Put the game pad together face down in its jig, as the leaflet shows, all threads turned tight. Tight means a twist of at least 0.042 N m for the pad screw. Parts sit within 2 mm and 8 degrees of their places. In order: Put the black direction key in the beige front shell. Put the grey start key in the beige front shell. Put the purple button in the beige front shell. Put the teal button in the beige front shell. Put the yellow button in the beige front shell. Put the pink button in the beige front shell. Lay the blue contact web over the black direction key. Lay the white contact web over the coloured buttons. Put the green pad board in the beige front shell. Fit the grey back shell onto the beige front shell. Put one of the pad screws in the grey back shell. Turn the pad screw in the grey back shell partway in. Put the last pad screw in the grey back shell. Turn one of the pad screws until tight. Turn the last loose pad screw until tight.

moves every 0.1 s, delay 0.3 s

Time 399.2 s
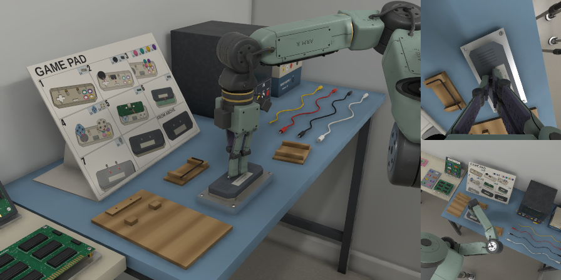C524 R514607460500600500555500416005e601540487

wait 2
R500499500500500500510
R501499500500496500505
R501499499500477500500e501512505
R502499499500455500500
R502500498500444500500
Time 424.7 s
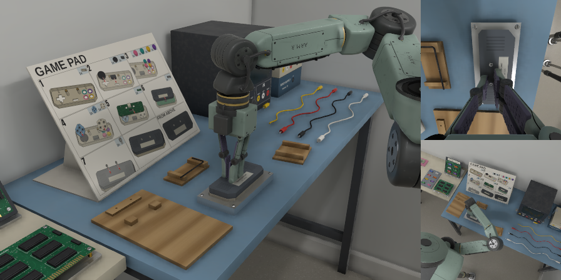C524 R512606455500600501584500445011e596542489

R521485543504492500540e531507496
R522491547508485500540
R522497551512478501540
R522502551514475501540
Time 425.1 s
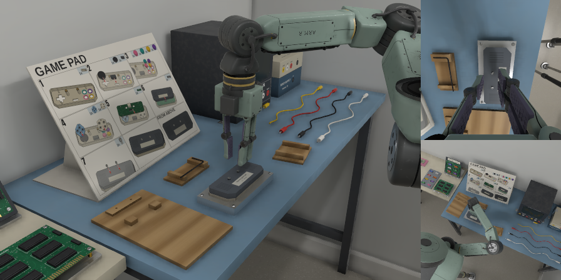C524 R517598466500600502586501449036e606542487

R522502551514475501534
R522502551514475501500
R522502550514475501500
R522502551514475501500
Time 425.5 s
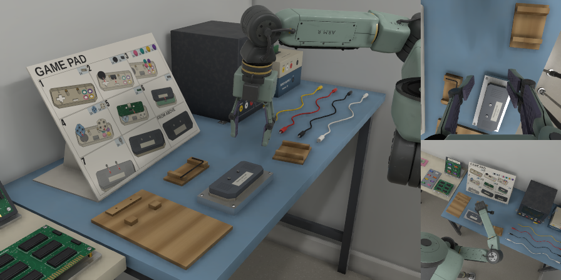C524 R526597486495598517597509478071e621548484

R522502552514475501500
R522502552514475501500
R523502552515475501500
R522502551515475501500
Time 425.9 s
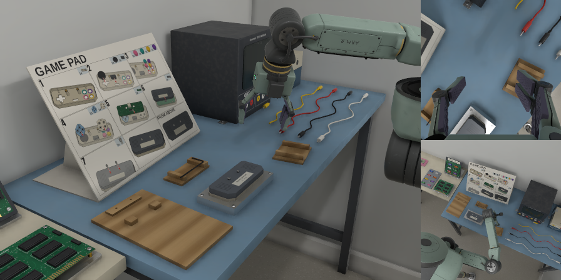C524 R536597507485594532598511515092e635556478

R522502552514475501500
R522503552514475502500
R523503553514475502500
R520504551514476501500
